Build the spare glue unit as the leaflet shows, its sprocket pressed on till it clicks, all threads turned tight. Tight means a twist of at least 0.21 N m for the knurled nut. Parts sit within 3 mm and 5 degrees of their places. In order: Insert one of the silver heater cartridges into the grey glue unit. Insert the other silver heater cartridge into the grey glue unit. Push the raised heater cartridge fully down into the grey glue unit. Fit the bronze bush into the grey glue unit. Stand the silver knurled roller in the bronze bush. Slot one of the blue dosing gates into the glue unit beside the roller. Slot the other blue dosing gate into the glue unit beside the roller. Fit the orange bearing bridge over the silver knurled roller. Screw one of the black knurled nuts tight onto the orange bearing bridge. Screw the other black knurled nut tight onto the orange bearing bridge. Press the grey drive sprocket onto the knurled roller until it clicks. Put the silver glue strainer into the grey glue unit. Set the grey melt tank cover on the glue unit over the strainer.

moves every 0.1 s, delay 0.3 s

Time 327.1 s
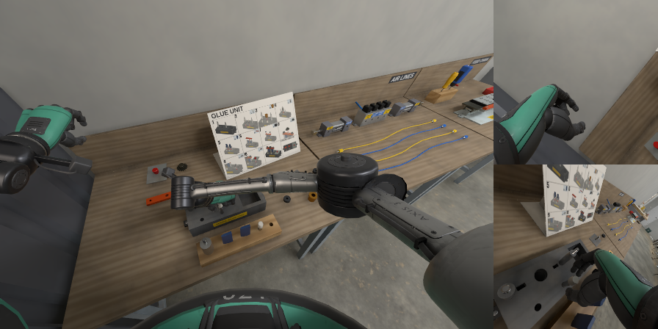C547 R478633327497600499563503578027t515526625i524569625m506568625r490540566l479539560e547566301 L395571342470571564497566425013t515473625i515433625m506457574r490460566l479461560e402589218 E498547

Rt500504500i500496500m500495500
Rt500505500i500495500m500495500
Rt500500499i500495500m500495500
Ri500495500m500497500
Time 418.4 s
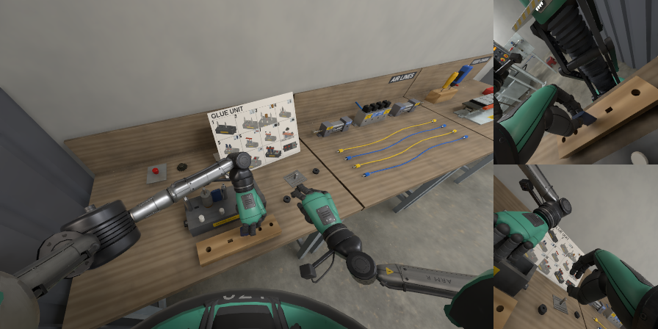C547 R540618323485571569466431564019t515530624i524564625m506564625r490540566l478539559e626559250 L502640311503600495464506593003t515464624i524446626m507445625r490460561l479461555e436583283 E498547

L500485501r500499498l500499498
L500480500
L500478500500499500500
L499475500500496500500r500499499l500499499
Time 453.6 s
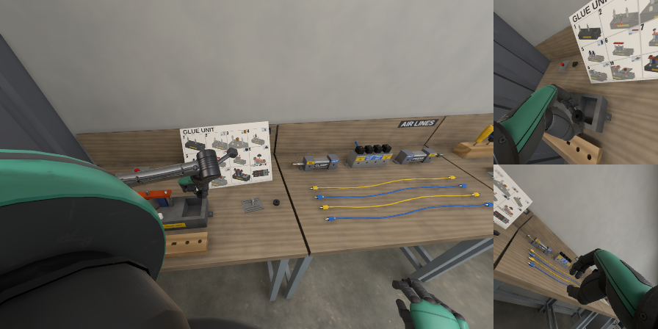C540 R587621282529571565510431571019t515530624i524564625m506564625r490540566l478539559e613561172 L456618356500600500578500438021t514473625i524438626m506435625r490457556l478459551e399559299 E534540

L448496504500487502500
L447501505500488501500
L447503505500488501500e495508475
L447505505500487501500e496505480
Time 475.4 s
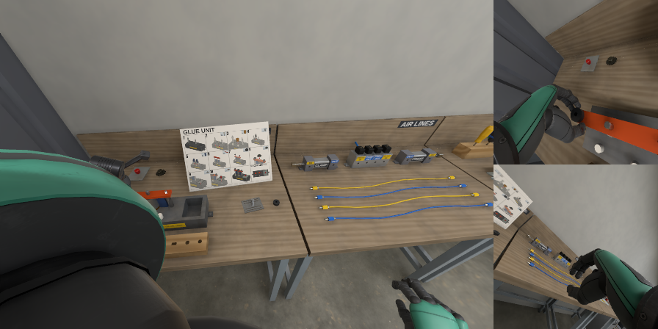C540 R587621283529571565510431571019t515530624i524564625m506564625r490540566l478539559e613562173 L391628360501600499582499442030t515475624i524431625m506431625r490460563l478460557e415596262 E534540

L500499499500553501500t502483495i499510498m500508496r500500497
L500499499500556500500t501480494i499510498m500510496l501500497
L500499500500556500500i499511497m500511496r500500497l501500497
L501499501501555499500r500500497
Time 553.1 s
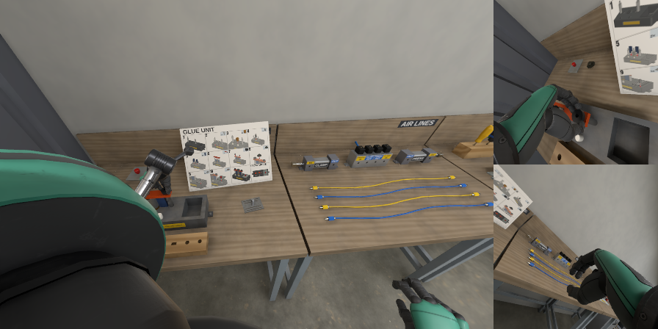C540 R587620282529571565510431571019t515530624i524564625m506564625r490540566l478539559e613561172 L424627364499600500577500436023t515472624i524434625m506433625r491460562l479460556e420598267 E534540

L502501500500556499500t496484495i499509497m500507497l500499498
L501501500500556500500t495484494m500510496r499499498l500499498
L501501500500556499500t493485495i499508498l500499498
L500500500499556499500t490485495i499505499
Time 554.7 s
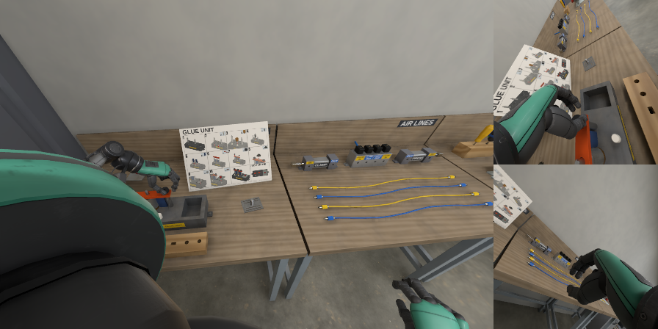C540 R587621283529571565510431571019t515530624i524564625m506564625r490540566l478539559e613561173 L424626364500600500424500435028t523472623i524429625m506429625r490460565l479461559e395575266 E534540

L502499500501444501500t506488500
L501498500501443500500
L500499500501443500500i500504500m500505500
L499500501500443501500t501496500
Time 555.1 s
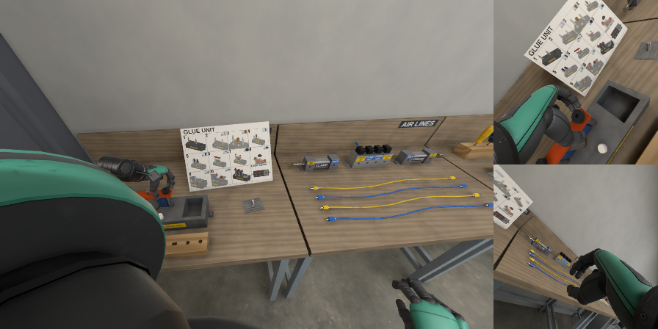C540 R587621282529571565510431571019t515530624i524564625m506564625r490540566l478539559e614561172 L424627364500600499483499401042t509486624i524429625m506429625r490460566l479461560e403583258 E534540

L499499501500460501500t501496500i500504500m500505500
L500499500500502501500t501496500i500503500m500500499
L501500499499538501500t501496500
L500500498499553500500t500499500i500499500m500501499
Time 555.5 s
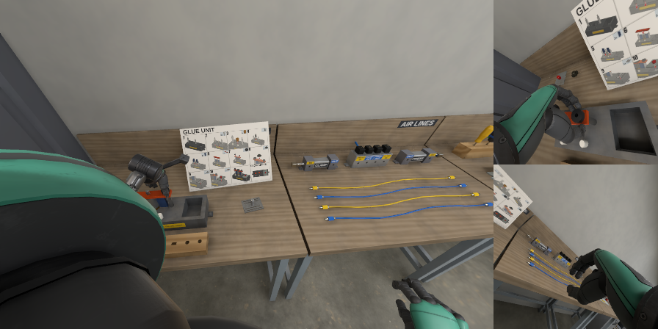C540 R587621283529571565510431571019t515530624i524564625m506564625r490540566l478539559e613561173 L424627364500600500561500421031t514478624i524432625m506431626r490460566l479461560e416597264 E534540

L500500499500556499500t500497499i500501499m500505499l500500499
L501500500500556499500t501490497i499505498m500508498r500500497l500500498
L501500500500556499500t502482495i499510498m500511497l500500497
L502500500500556499500t501482495i498510498m500511497r500500497
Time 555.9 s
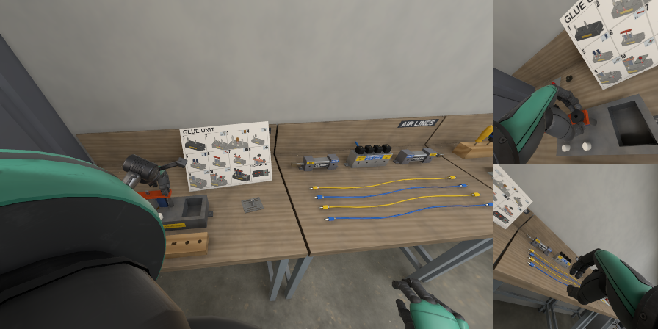C540 R587621283529571565510431571019t515530624i524564625m506564625r490540566l478539559e613561173 L424627364499600499529499404025t515473624i524434625m506431625r490460566l479461560e410592259 E534540

L501499500500555499500t500482495r500500497l501499497
L501500500499555499500t496482494i499506498r500500497
L501500500499556499500t495490497i500504499m500505498r500500499l500500499
L501499500500557499500t496500500i501500500m501500500r500500501l500501501
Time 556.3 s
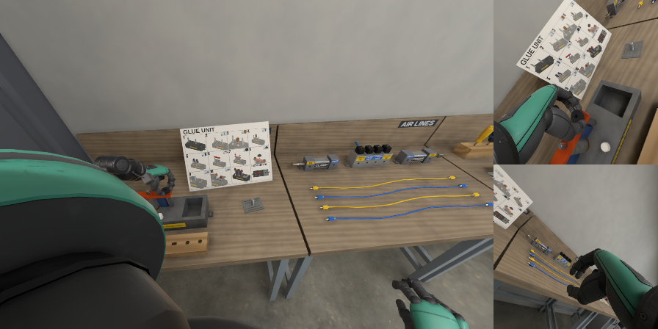C540 R587621282529571565510431571019t515530624i524564625m506564625r490540566l478539559e614561172 L424627364499600500449499414019t519471624i523438624m506436625r490460563l479461557e398578261 E534540

L499499503501539499500t496504501i501496501m500498500r500500502
L499499504500496500500t495506501i500495501m500497500
L499499503500460501500t493506501i500496500m500497500l500500501
L499500502501446500500t492506501i500496500m500496500
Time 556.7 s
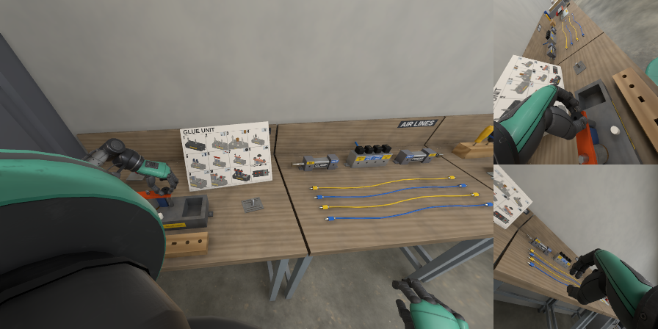C540 R587621283529571565510431571019t515530624i524564625m506564625r490540566l478539559e613561173 L424627363500600500401500486014t526467623i523440624m506437625r490460562l479461556e397570283 E534540

L499499501501445500500t493505500
L500499501501446500500t494504500e506514463
L500500501501447500500t498502500i500499500e516524471
L500500501501446500500t498500500i500497500m500498500r500500502l500500501
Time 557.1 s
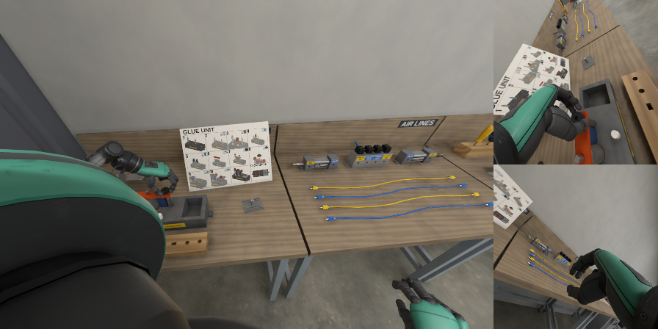C540 R587621282529571565510431571019t515530624i524564625m506564625r490540566l478539559e613561173 L424627364500600500417500444024t523473624i523435624m506433625r490460563l479461557e396574270 E534540

L500499500501444501500t498500501i500497501l500500502
L500498500501444501500t498501501i500497501r500500502
L500499500500444500500t498498501i500502501m500503501r500500502l500500502
L500500500500444500500t498495500i500505500
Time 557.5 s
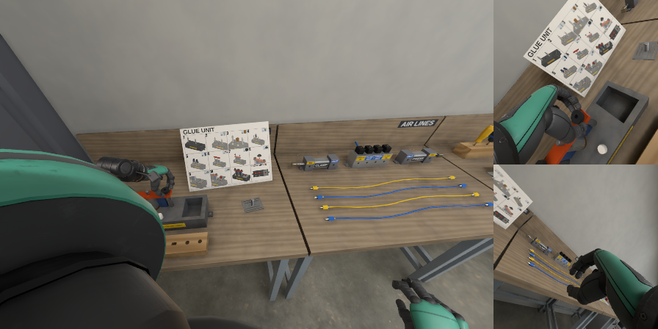C540 R587621282529571565510431571019t515530624i524564625m506564625r490540566l478539559e613561172 L424627364500600500482500402029t518476624i523433625m506431625r490460563l479461557e402583258 E534540

L500499501500451501500m500504501
L501499500500472501500i500501499m500501499
L501500499499490501500t501491498i499503499m500503498r500499498l501500498
Lt503483495i499507498m500507497r500500497
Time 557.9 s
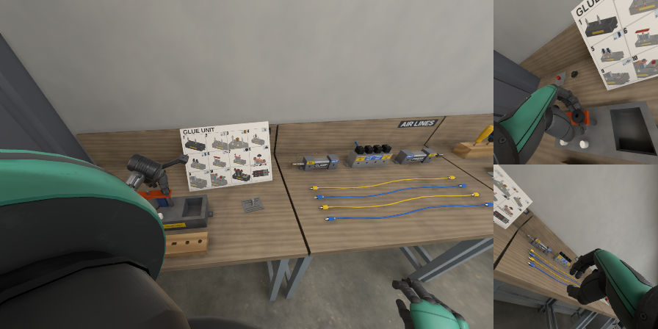C540 R587621282529571565510431571019t515530624i524564625m506564625r490540566l478539559e613561173 L424627364501600501567500426026t515473625i524433626m506432626r490460566l478461560e420598266 E534540

Lt503481493i499510497m500509496l501500497
Lt503481494i499511497m500510496r500500497l501500497
L499499500500501500500t502488497i499508498m500507498r500500497
L500499500500517500500l500500498
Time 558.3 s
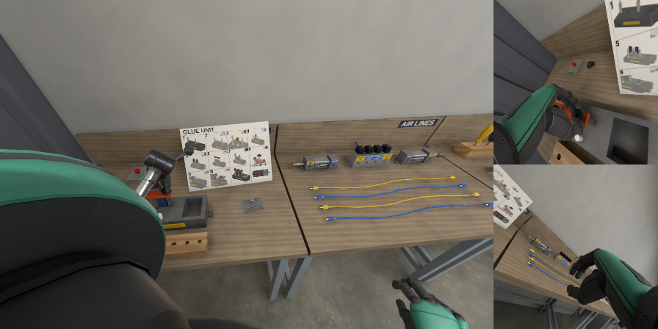C540 R587621282529571565510431571019t515530624i524564625m506564625r490540566l478539559e613561172 L424627364500600500579500438023t515471624i523434625m506432625r490460564l479461558e421599268 E534540

L500500500499539500500r500500497l500500498
L501500500499552500500t500484496i499508498l500500498
L502501500500556500500t498482495i499510498m500506498r499500497l500499498e463470480
L502501500500556500500t495482494i498510497m500508497r499499498l500499498
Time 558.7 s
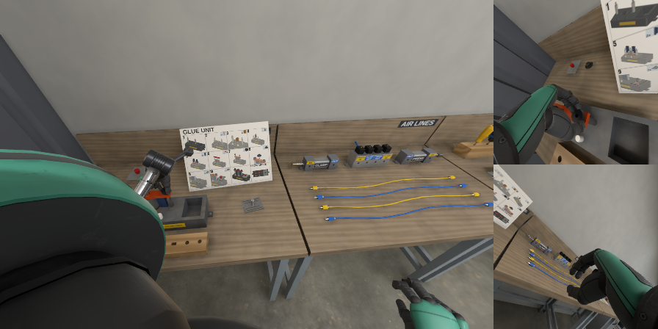C540 R587621282529571565510431571019t515530624i524564625m506564625r490540566l478539559e613561172 L423627364500600500572500431022t516471624i524435625m506434625r491460561l479461555e419598266 E534540

L500501499499555499500t494485495i499508498
L500501500499556499500t492489496i499505498m501506498r500499499l500499498
L497500500500556499500t490494498i500499500m501505499r500499499e484477523
L496500501500555499500t489498499i500497501m501502499l500499499
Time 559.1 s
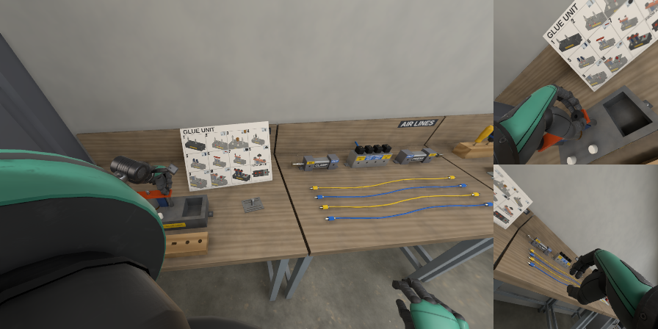C540 R587620282529571565510431571019t515530624i524564625m506564625r490540566l478539559e613561173 L424626364499600499490499400016t522467623i523439624m505433625r490460558l479460553e401582259 E534540

L496500503500555499500t493498500i500499501m500504499r500499499
L495500504500556499500t493502501i500499501m500501500r500499500l500500501
L495500505500555499500t492509502i501495501m500497501r500500503l501502502
L496499505500523500500t489516503i501491501m500493501r500502508l501502504
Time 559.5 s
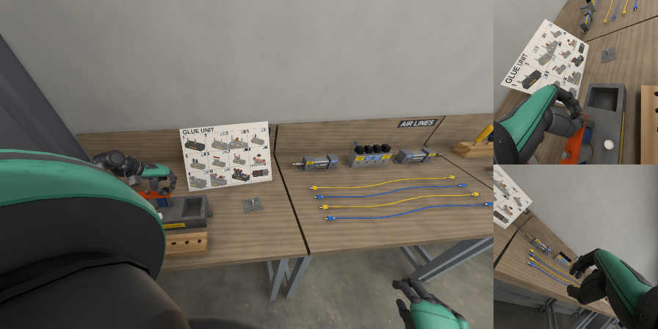C540 R587621283529571565510431571019t515530624i524564625m506564625r490540566l478539559e613561173 L424627363499600499427499432009t523462622i523440624m506436624r490459557l478459551e396576267 E534540

L496499505500478500500t489518503i501491501m500492501l501502507
L497500504500452501500t488518502r500501505
L498500502500445501500t486515501r500500502
L499500501500444500500t488508500r500500502
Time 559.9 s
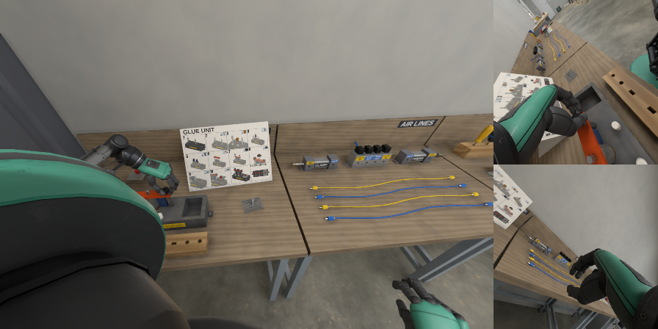C540 R587621282529571565510431571019t515530624i524564625m506564625r490540566l478539559e613561172 L424627363500600500401500483017t528465623i524433625m506433625r490460562l479461554e396572278 E534540

L500500500501444500500t496500500l500500501e511520465
L500500500501444500500t501496500e520528473
L500499500501444500500t504495500
L500499500501444501500
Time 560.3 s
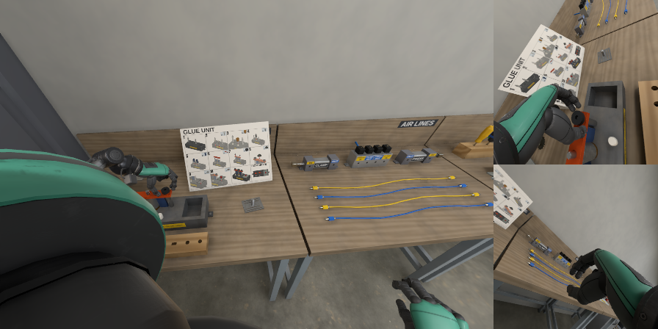C540 R587620282529571565510431571019t515530624i524564625m506564625r490540566l478539559e614561172 L423627364500600500444499417038t512483624i524430626m506429625r490460565l479461559e399579261 E534540

L500500501500444501500i500502500m500501500
L499500501500443500500t501495500i500506500m500505500
L499499500500444500500
L500499500500476501500t500495500m500505500
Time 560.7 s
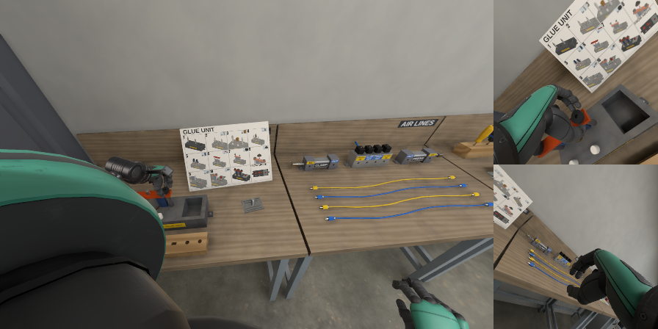C540 R587620283529571565510431571019t515530624i524564625m506564625r490540566l478539559e613561173 L424626364500600500512500401034t514478624i524430626m506429625r490460566l479461559e407588258 E534540

L501500500499521502500t500499499m500501499
L500501498499548501500t500493498i499504498m500503498r500499498l500499499
L500501498499555500500t501485496i499508498m500507497r500500497l501500497
L501500499499556500500t501481495i498510497m500509497
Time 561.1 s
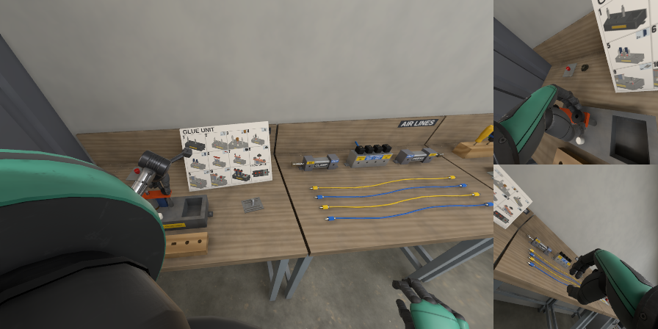C540 R587621282529571564510431571019t515530624i524564625m506564625r490540566l478539559e613561172 L423626364500600500569500428025t515474625i524435626m506433626r490460566l479461559e418598265 E534540

L501500500499556500500r500500497l501500497
L501501500500556499500t496483494i498512496m500509497r500500497l501500497
L501501499500555499500t493484495i499510497m500510497r500500497
L498500501500545499500t491486495i500505498r500500497l500500498
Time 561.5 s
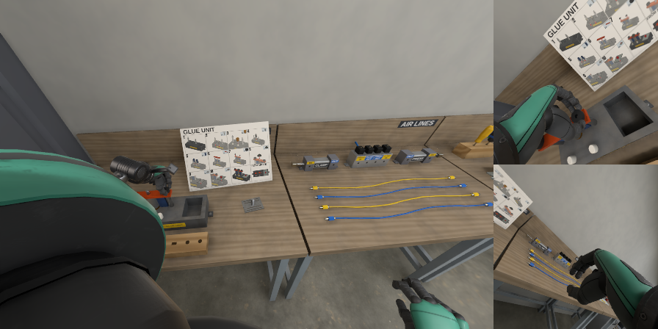C540 R587620283529571565510431571019t515530624i524564625m506564625r490540566l478539559e614561173 L424627364499600499491499400019t521470624i524436625m506434624r490460563l479461557e402583259 E534540

L497499502500531499500t494487496i500505499m500508498r500500497l500500498
L496499503500521499500t494490497i500501500m500507498
L497500503500519500500t493496499i500499501m500504499r500499498l500499498
L497500503500519500500t491500500i500498501m500503499
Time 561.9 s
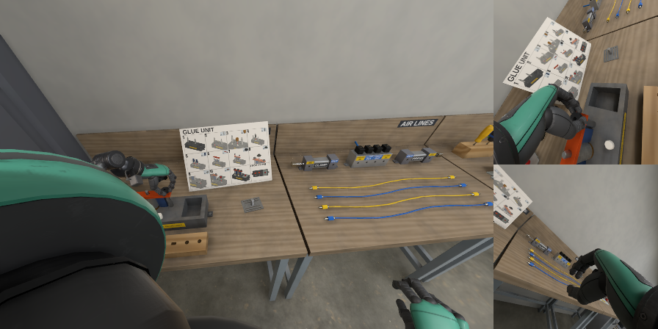C540 R587621283529571565510431571019t515530624i524564625m506564625r490540566l478539559e613561173 L424626363500600500428500431010t523465623i523444623m506436624r490460560l479461554e396575267 E534540

L497500503500519500500t492501501i500498501m500502500
L497500503499529500500t491502501i500497501m500501500r499500501l500500501
L498500503499543501500t491507501i501493501m500497500r499500503l500500503
L498500504500520500500t490511501i501489501m500493500r500501504l500501507
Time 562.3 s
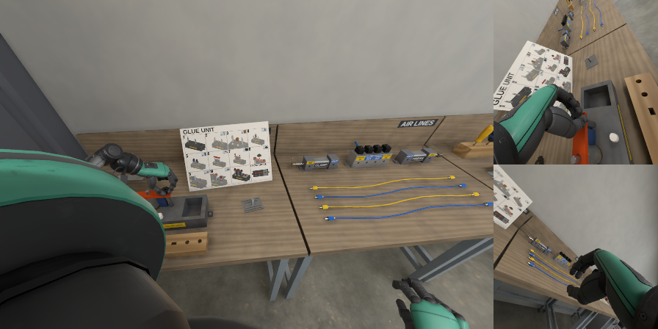C540 R587620283529571565510431571019t515530624i524564625m506564625r490540566l478539559e613561173 L424626363500600501413501451010t526465622i523443624m506437625r491460558l479460552e396574272 E534540

L498500505500478500500t490513502i501489501m500492501r500500507
L497500503500453501500t485515502i500493500e496512460
L497500502500445501500t486512501m500498500
L499500501500444500500t488507500l500500501
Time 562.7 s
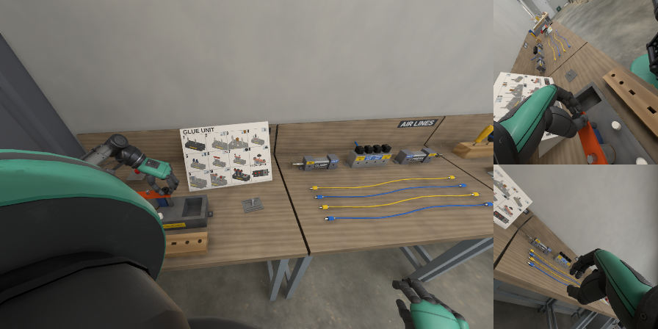C540 R587621282529571565510431571019t515530624i524564625m506564625r490540566l478539559e613561172 L424627363500600501402501482019t527467622i524434625m506433625r490460561l478461556e396572278 E534540

L501500500501445500500t498500500r500500501e514523465
L501500500501444500500t502497500e523532473
L501499501501443500500t504496500
L500499501501444501500t503497500
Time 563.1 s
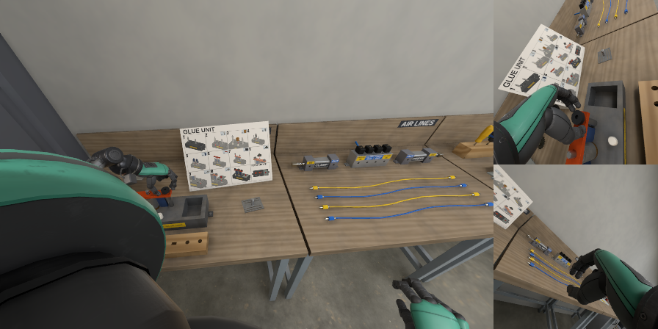C540 R587620282529571565510431571019t515530624i524564625m506564625r490540566l478539559e614561173 L424626364500600500436499423036t513481624i524429625m506429625r490460565l478461559e396575265 E534540

L499499501501444501500m500501500
L499499501500443500500t501495500i500504500m500504500
L500499500500444500500t500495500
L501499500500460501500t500495500i500504500m500504500
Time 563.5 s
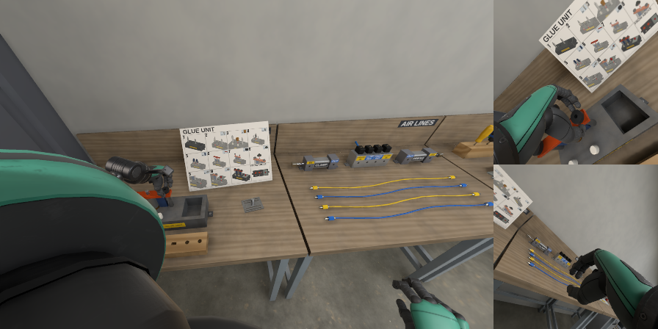C540 R587620282529571565510431571019t515530624i524564625m506564625r490540566l478539559e613561173 L424626364500600500512500401034t514478624i524429625m506429625r490460566l478461560e407588258 E534540

L501499500500482501500t500498500i500501500m500501500
L500500499t501492498i499503499m500504498r500500499l501500499
Lt501486496i499506498m500507497r500500497l501500497
Lt501489497i499504499m500506498
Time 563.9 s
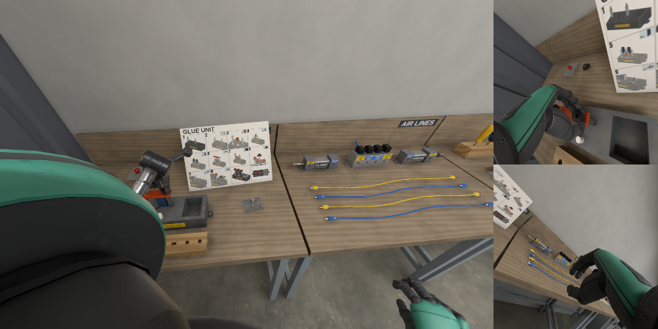C540 R587620282529571564510431571019t515530624i524564625m506564625r490540566l478539559e613561172 L424626364500600501577500437026t515473624i524433625m506432625r490460566l478461560e421599267 E534540

Lt501489497i499505499m500506498r500500497
Lt500492498i500503499m500504499r500500499
L500500500t500498500i500501500m500501500r500500501l500500501
L500501500t500501500i500499500m500499500
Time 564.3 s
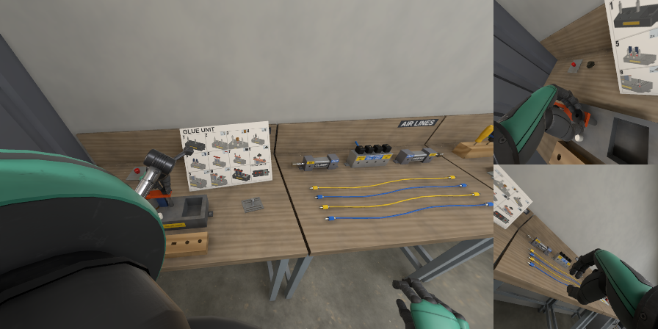C540 R587620282529571565510431571019t515530624i524564625m506564625r490540566l478539559e614561172 L424626364500600500578500438023t516471624i523434625m506433625r490460563l479461557e422599268 E534540

Lt500502500i500498500m500498500
L500501500499500500500t500502500i500498500m500498500
Li500498500m500498500
Lt500501500
Lt500497500i500502500m500504500r500500502l500500502
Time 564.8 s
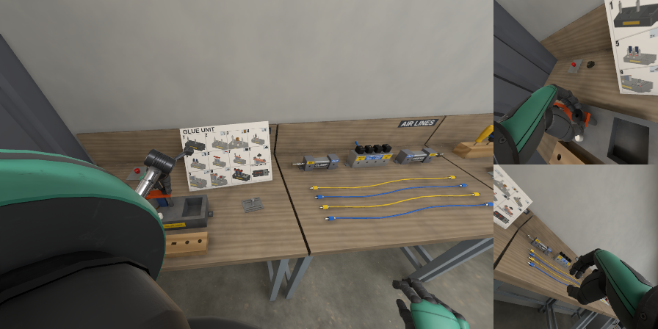C540 R587620282529571565510431571019t515530624i524564625m506564625r490540566l478539559e613561172 L424626364500600500578500438026t515473624i524432625m506431625r490460564l479461558e422599268 E534540

Lt500496500i500504500
hold
Lt500501500i500504500m500499500
Lt500491497m500505498r500500499l500500499
Lt502477492i499509497m500511495r500500497l501500497
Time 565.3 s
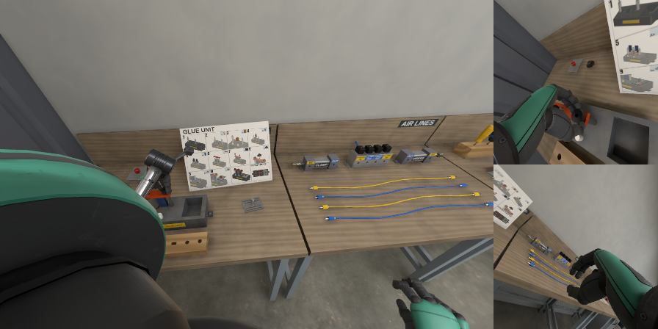C540 R587620282529571565510431571019t515530624i524564625m506564625r490540566l478539559e613561172 L424627364500600500578500438025t515473624i524434625m506432626r490460566l478461560e422599268 E534540

Lt504465486i498515495m499517493
Lt504466485i498516494m499517493r500500497
L499499500500502500500m499517493r500500497l501499497
L499499500501507500500t502468486
L499499499501512500500t501470487m500516494r500500497
L499499499500515500500t501467485i497516494m500517493r500500497l500500498
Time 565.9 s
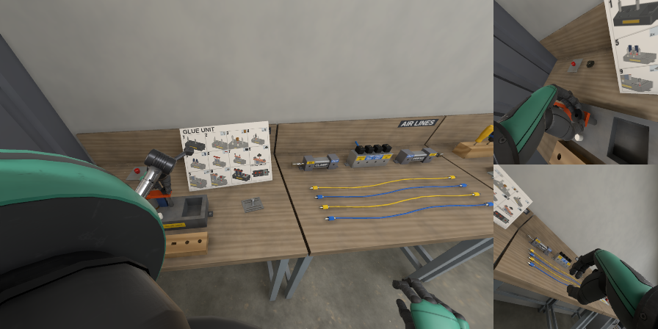C540 R587620282529571565510431571019t515530624i524564625m506564625r490540566l478539559e613561172 L424627364500600499578500438020t517469624i524435625m506434625r490460563l479461557e421599268 E534540

L499500500500515500500t499467485m500516493l500500498
L500500500500515500500i497517494r500499497l500500498
L500500500500513500500t497467485m500515494l500499498
L500500501500510500500
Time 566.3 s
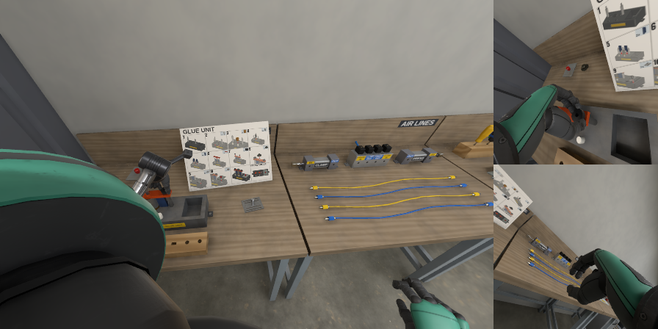C540 R587620282529571565510431571019t515530624i524564625m506564625r490540566l478539559e614561172 L423627363500600500566500425020t520470624i524434625m506435625r490460559l479460554e418597264 E534540

L501500501500507500500
L501500501500505500500t495467485i498519494m500513494r499499499l500499499
L501500501500505500500
L501500501500506500500e494495497
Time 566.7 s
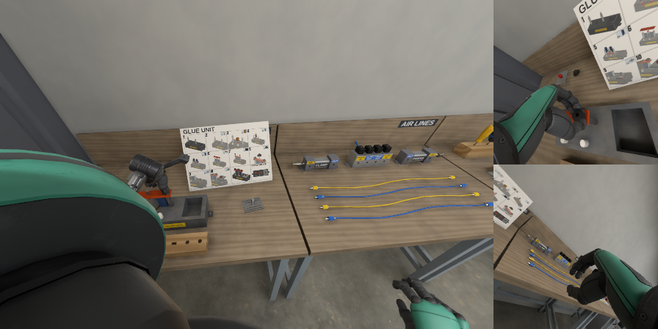C540 R587620282529571565510431571019t515530624i524564625m506564625r490540566l478539559e614561173 L423627363500600500554500416020t521470624i523433625m505436625r491459557l479459552e416596261 E534540

L501500501500505500500t493468486i498518494m501514494r500498499
L501500501500505500500
L501500501500506500500
L500500501500500500500t492468486
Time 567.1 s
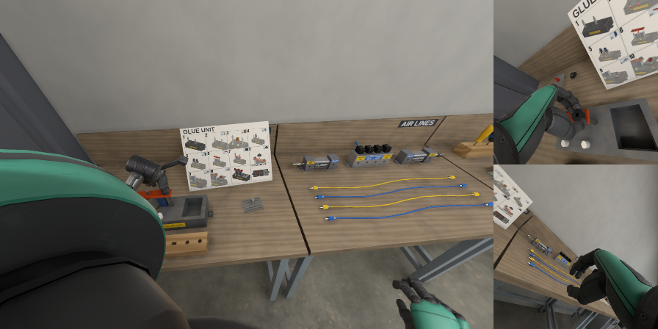C540 R587620283529571565510431571019t515530624i524564625m506564625r490540566l478539559e613561173 L423627363500600500546500411019t521469624i524434625m504436625r490458556l478458551e414594260 E534540

hold
L501500501t491468486
L501500501500500500500
hold
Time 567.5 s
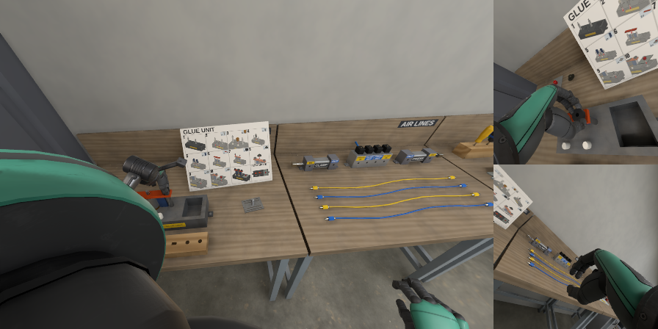C540 R587620283529571565510431571019t515530624i524564625m506564625r490540566l478539559e614561173 L423627363500600500544500410018t521469624i524434625m504437624r490457555l478458551e413594260 E534540

Lt493472488i497515495m501512495
Lt496488496i499506498m501505498
Lt501500500i500499500m500499500
Lt500501500
Lt500501500i500499500m500498500
Lt499502500i500498500m500498500
Lt499504500i500496500m500495500
Lt497511500i500492500m501490500r500501502l500501501
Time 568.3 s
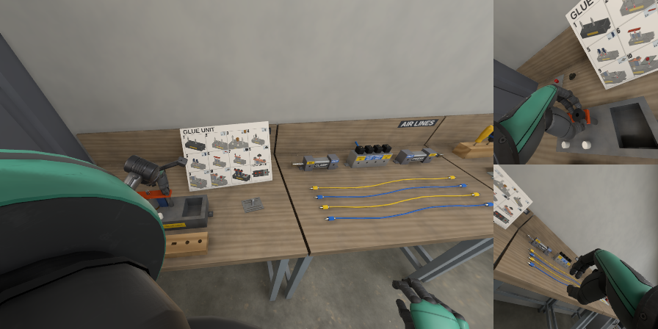C540 R587620282529571565510431571019t515530624i524564625m506564625r490540566l478539559e614561173 L423627363500600500545500411022t520471624i525433625m504435625r490457555l478458551e414594260 E534540

Lt496509500i499494500m502489500r500502506l500502505
Lt496506500m502494500r500502505l500502504
Lm501499500r500502507l501501506
L500493499
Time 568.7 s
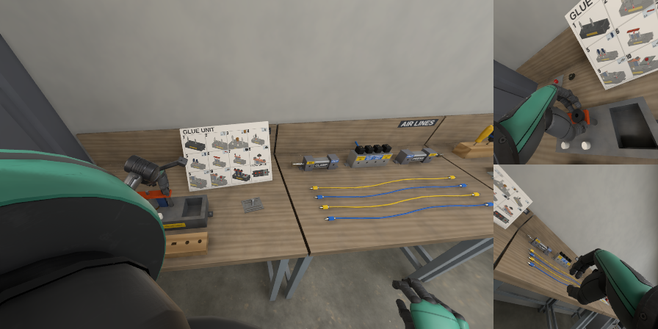C540 R587620282529571565510431571019t515530624i524564625m506564625r490540566l478539559e613561172 L423627364500600500545500411031t519475624i525429625m504430625r490457556l478458551e413594260 E534540

L500486499r500501505l501500504
L500480500501500501500r500500502l500500502
L500477500503500501500
L500481499506500502500
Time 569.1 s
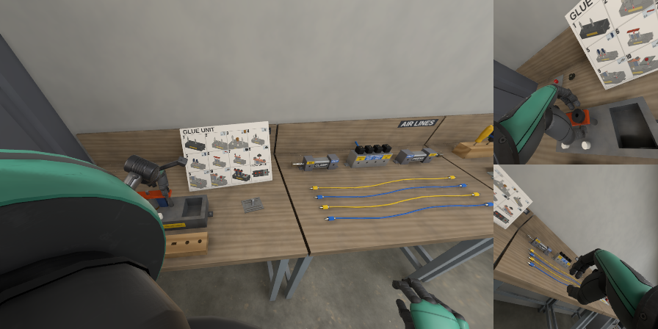C540 R587620282529571565510431571019t515530624i524564625m506564625r490540566l478539559e613561172 L423626363500600500545500411042t516482624i524425625m506424625r490460564l479461557e413594260 E534540

L500487498508500502500
L500491498508500502500
L500494499506500502500
hold
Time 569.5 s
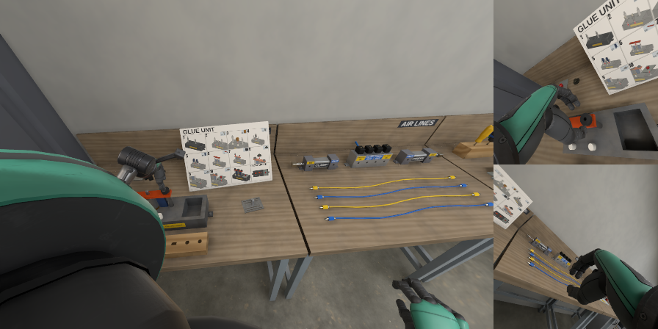C540 R587620282529571565510431571019t515530624i524564625m506564625r490540566l478539559e613561172 L423617363497600506545507411042t516482624i524425625m506425625r490460566l478461559e413594258 E534540

L501499500501500500500
hold
L500500500
hold
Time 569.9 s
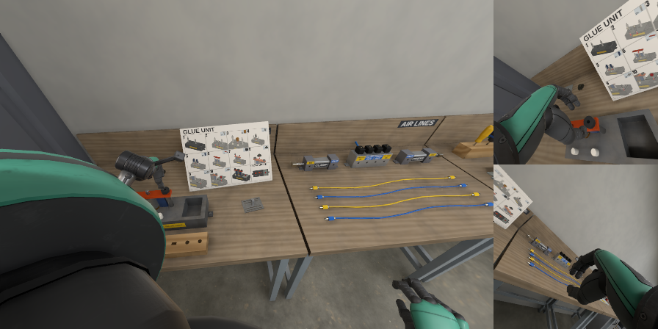C540 R587620282529571565510431571019t515530624i524564625m506564625r490540566l478539559e613561173 L423614363495599513544514412042t516482624i524425625m506425625r490460566l478461559e413594256 E534540

hold
hold
L499500500
hold
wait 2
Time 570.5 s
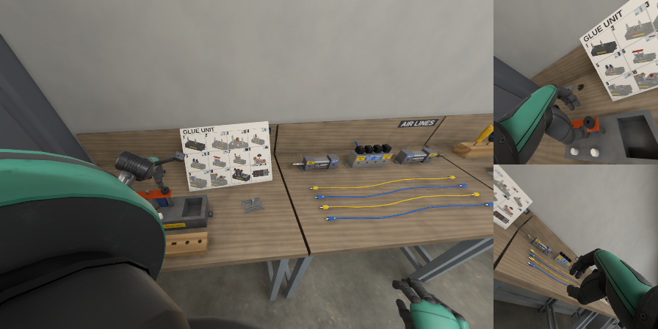C540 R587620282529571565510431571019t515530624i524564625m506564625r490540566l478539559e613561172 L423614363495599514544515412042t516482624i524425625m506425625r490460566l478461559e414594256 E534540

B499503500
B498508500
B496515500
L497501501500500500500 B494522500
B491528500
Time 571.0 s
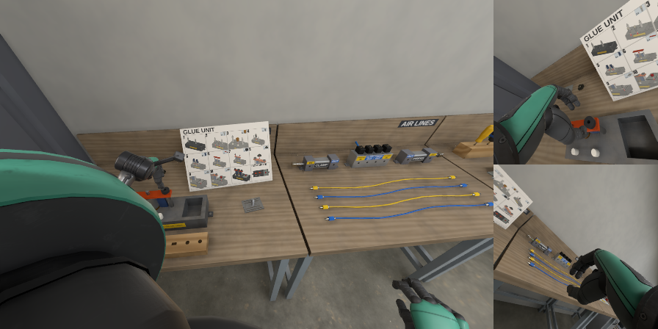C540 R587621283528571565510431571019t515530624i524564625m506564625r490540566l478539559e612561173 L423614363495599514544515412042t516482624i524425625m506425625r490460566l478461559e412594256 E534540

B490533500
B489537500
B488540500
B488543500
